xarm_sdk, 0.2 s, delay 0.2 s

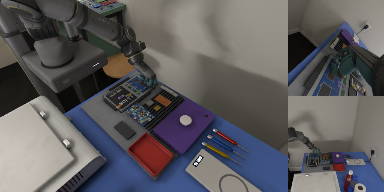R 454 172 16, 1 0 -100, 100 -9 1, 3, tips 15 27 90, 17 48 92, 6 38 53. Base. Camera 807 -229 501, -48 51 -71, 75 67 -3
arm.set_servo_cartesian([454.4, 171.6, 16.1, 179.5, -0.1, 84.9])
arm.set_gripper_position(35)
arm.move_thumb(14.8, 27.3, 90.4)
arm.move_index(16.7, 48.3, 91.7)
arm.move_middle(5.7, 38.2, 52.9)
base.move(0.0, 0.0, 0.0)

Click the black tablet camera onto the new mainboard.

arm.set_servo_cartesian([453.5, 171.7, 6.9, 180.1, 0.0, 84.3])
arm.set_gripper_position(0)
arm.move_thumb(15.7, 36.9, 86.3)
arm.move_index(17.3, 39.7, 86.7)
arm.move_middle(5.8, 37.5, 53.3)
